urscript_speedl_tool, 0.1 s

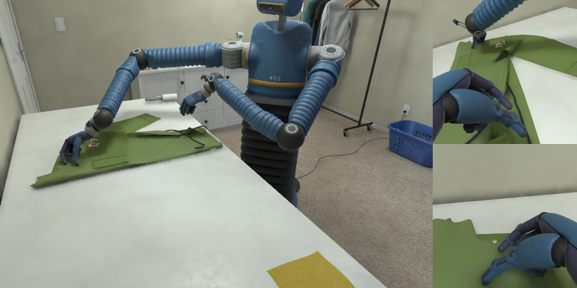R -628 665 1128, -9 76 -64, -99 0 14, 22, tips 16 14 144, 15 68 142, 6 34 80, -9 31 70. L -145 568 1491, -26 88 39, 82 -1 57, 15, tips 17 -20 144, 15 -66 142, 6 -34 80, -9 -31 70. Camera 682, 0 45 89, 100 -1 0

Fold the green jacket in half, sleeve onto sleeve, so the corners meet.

speedl(in_tool([0.016, -0.005, 0.014, 0.00, 0.00, 0.00]), a=5) # right
rq_move(206) # right
set_thumb([0.000, 0.000, 0.000]) # right
set_index([0.000, 0.000, 0.000]) # right
set_middle([0.000, 0.000, 0.000]) # right
set_ring([0.000, 0.000, 0.000]) # right
speedl(in_tool([0.002, 0.005, -0.002, 0.00, 0.00, 0.00]), a=5) # left
rq_move(222) # left
set_thumb([0.000, 0.000, 0.000]) # left
set_index([0.000, 0.000, 0.000]) # left
set_middle([0.000, 0.000, 0.000]) # left
set_ring([0.000, 0.000, 0.000]) # left
